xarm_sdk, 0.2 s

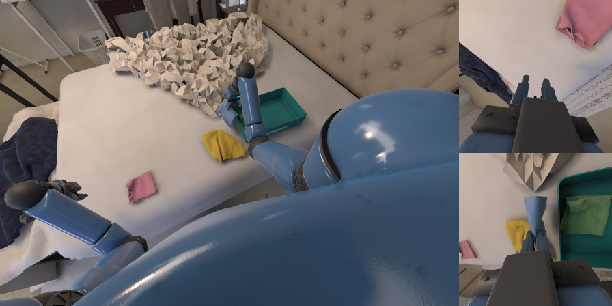R 628 -306 204, 21 21 -96, -3 -98 -22, 9. L 499 448 181, 34 15 -93, -88 -31 -37, 28. Base. Camera 88 -29 809, 42 -22 -88, -45 -89 0
right.set_servo_cartesian([628.4, -306.5, 203.5, -167.3, -11.7, -4.1])
right.set_gripper_position(85)
left.set_servo_cartesian([499.5, 448.3, 180.5, -158.2, 1.7, -70.1])
left.set_gripper_position(257)
base.move(0.0, 0.0, 0.0)

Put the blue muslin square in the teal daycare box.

right.set_servo_cartesian([626.9, -332.7, 196.4, -165.5, -10.2, -4.0])
right.set_gripper_position(53)
base.move(0.0, -0.1, 0.0)
